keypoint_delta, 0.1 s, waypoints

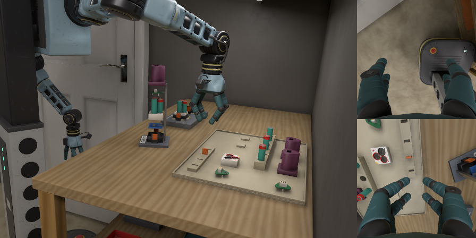R 101 252 930, -1 100 1, -89 -1 46, 24, tips 19 -20 131, 19 20 131, -19 20 131, -19 -20 131. L -475 636 1428, 0 100 0, 64 0 -77, 112, tips 19 66 131, 19 -66 131, -19 -66 131, -19 66 131. Base. Camera 1224, 1 27 96, 100 -5 0

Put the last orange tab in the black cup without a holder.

R498523468502500501500501495t500500500i500499500m500500500r500500500 L500500501r500500500 B500500500
